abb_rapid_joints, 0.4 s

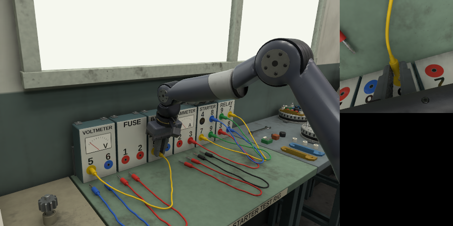R joints -21 49 56 -3 60 11, 654 213 49, 26 5 -97, -19 98 0, 14. Torso joints 388. Base. Camera -78 557 423, 85 -44 -28, -45 -89 3
MoveAbsJ [-20.5,49.4,56.0,-2.8,59.7,10.6], vmax, fine, tool0;
g_MoveTo 13.7;
Set_torso [388.0];
Set_base [0.0,0.0,0.0];

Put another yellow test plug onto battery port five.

MoveAbsJ [-21.1,45.2,65.8,-6.2,44.9,13.3], vmax, fine, tool0;
g_MoveTo 10.6;
